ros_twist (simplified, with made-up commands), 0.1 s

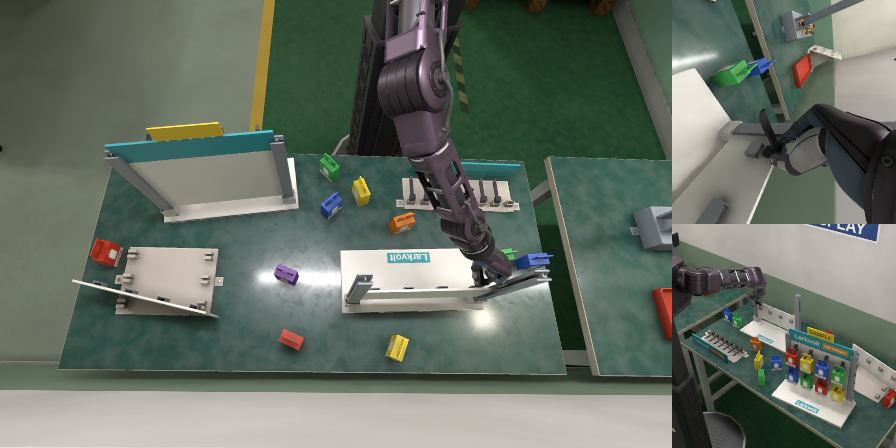R 632 -126 179, 51 -15 -85, 28 96 -1, 4, tips 12 27 104, 13 49 105, 6 38 53, -9 35 47, -18 35 43. Base. Camera 659 -509 920, -32 14 -94, 30 95 4

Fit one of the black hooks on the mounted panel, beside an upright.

twist: {linear: {x: 0.008, y: 0.003, z: -0.018}, angular: {x: 0.04, y: -0.02, z: -0.02}}
gripper: {position: 0.000}
thumb: {thumb_x: 0.000, thumb_y: 0.000, thumb_z: 0.000}
index: {index_x: 0.000, index_y: 0.000, index_z: 0.000}
middle: {middle_x: 0.000, middle_y: 0.000, middle_z: 0.000}
ring: {ring_x: 0.000, ring_y: 0.000, ring_z: 0.000}
little: {little_x: 0.000, little_y: 0.000, little_z: 0.000}
cmd_vel: {linear: {x: 0.000, y: 0.000}, angular: {z: 0.00}}
